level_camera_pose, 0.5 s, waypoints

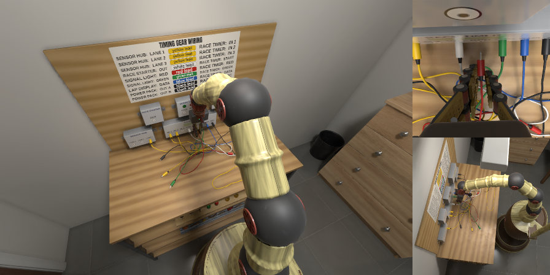R -46 695 666, -6 99 15, 93 0 38, 12. Base. Head -22 48. Camera 778, 0 74 67, 100 0 0
R489674416494599515593500538012 B500500500 E500500

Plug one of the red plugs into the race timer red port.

R488676418494599515593500537000 E501500
